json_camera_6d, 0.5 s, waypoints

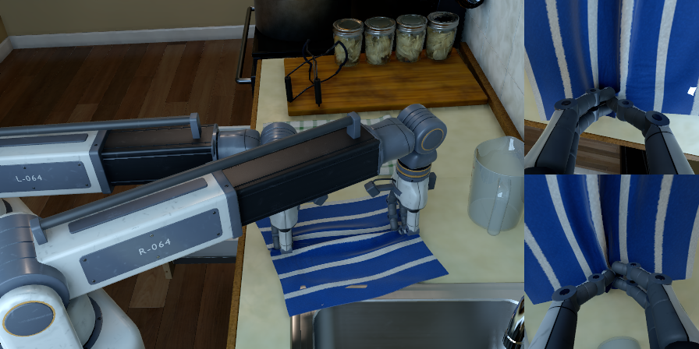R 275 104 1083, 5 74 67, -17 -66 73, 0, tips 0 -4 142, 12 8 145, -12 8 144. L 42 138 1066, 6 74 67, 11 66 -74, 0, tips 0 2 141, 12 -4 143, -12 -5 143. Camera 1693, -7 -79 -61
{"right": {"position": [0.275, 0.104, 1.083], "rotation": [-0.985, 0.147, -0.094, -0.168, -0.658, 0.734], "gripper": 0.000, "thumb": [0.000, -0.004, 0.142], "index": [0.012, 0.008, 0.145], "middle": [-0.012, 0.008, 0.144]}, "left": {"position": [0.042, 0.138, 1.066], "rotation": [0.993, -0.114, 0.042, 0.107, 0.660, -0.743], "gripper": 0.000, "thumb": [0.000, 0.002, 0.141], "index": [0.012, -0.004, 0.143], "middle": [-0.012, -0.005, 0.143]}}

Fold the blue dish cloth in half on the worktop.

{"right": {"position": [0.276, 0.106, 1.084], "rotation": [-0.984, 0.152, -0.091, -0.171, -0.682, 0.711], "gripper": 0.000, "thumb": [0.000, 0.003, 0.138], "index": [0.012, -0.001, 0.141], "middle": [-0.012, 0.000, 0.141]}, "left": {"position": [0.042, 0.137, 1.063], "rotation": [0.993, -0.115, 0.042, 0.107, 0.651, -0.751], "gripper": 0.025, "thumb": [0.000, 0.025, 0.146], "index": [0.012, -0.024, 0.147], "middle": [-0.012, -0.024, 0.147]}}
